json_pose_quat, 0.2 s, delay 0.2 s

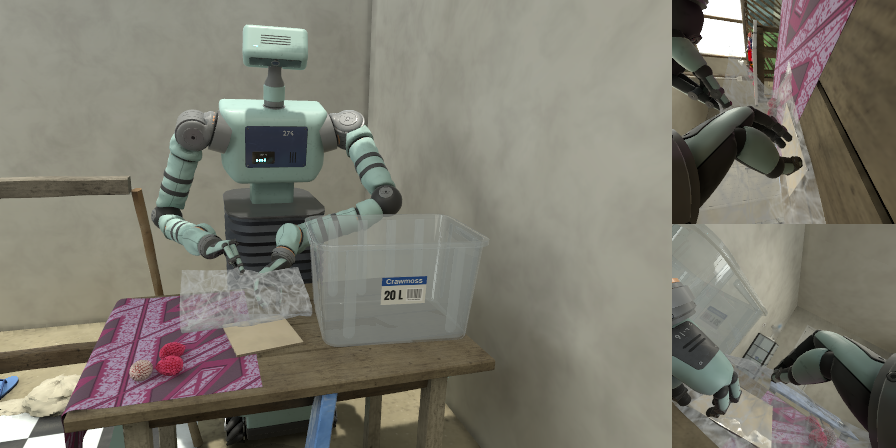R 456 -137 724, 64 44 -63, 66 9 74, 0, tips 12 36 105, 14 45 106, 5 38 53. L 464 -64 633, 64 9 -76, -34 93 -17, 24, tips 13 -21 104, 18 -58 105, 3 -58 105. Camera 1529 -192 1109, -93 26 -24, 26 97 2
{"right": {"position": [0.456, -0.137, 0.724], "rotation": [0.142, 0.537, 0.725, 0.408], "gripper": 0.000, "thumb": [0.012, 0.036, 0.105], "index": [0.014, 0.045, 0.106], "middle": [0.005, 0.038, 0.053]}, "left": {"position": [0.464, -0.064, 0.633], "rotation": [0.343, -0.191, 0.920, -0.020], "gripper": 0.024, "thumb": [0.013, -0.021, 0.104], "index": [0.018, -0.058, 0.105], "middle": [0.003, -0.058, 0.105]}}

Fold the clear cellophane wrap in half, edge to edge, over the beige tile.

{"right": {"thumb": [0.014, 0.051, 0.100], "index": [0.017, 0.029, 0.100]}, "left": {"position": [0.467, -0.063, 0.631], "rotation": [0.341, -0.189, 0.920, -0.021], "thumb": [0.013, -0.022, 0.104], "middle": [0.004, -0.058, 0.105]}}
